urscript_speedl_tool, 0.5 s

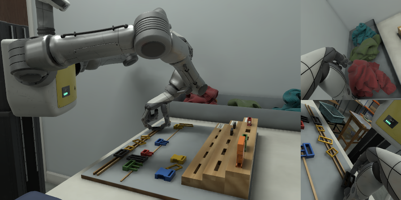R 19 301 948, -4 100 -3, -98 -5 -17, 23, tips 15 21 122, 18 73 124, 7 48 69, -11 45 62. L 143 36 1309, 0 100 0, -100 0 3, 104, tips 9 10 133, 25 -112 135, 6 -113 135, -11 -113 131. Base. Camera 329, 0 19 98, 100 0 0

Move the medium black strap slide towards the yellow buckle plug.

speedl(in_tool([-0.003, 0.000, 0.003, 0.00, -0.01, 0.00]), a=5) # right
rq_move(235) # right
set_thumb([-0.001, -0.003, 0.000]) # right
set_index([-0.001, 0.005, 0.002]) # right
set_middle([0.000, 0.000, 0.000]) # right
set_ring([0.000, 0.000, 0.000]) # right
speedl(in_tool([0.001, 0.000, 0.000, 0.00, 0.00, 0.00]), a=5) # left
rq_move(0) # left
set_thumb([0.000, 0.000, 0.000]) # left
set_index([0.000, 0.000, 0.000]) # left
set_middle([0.000, 0.000, 0.000]) # left
set_ring([0.000, 0.000, 0.000]) # left
set_base([0.000, 0.000, 0.000])
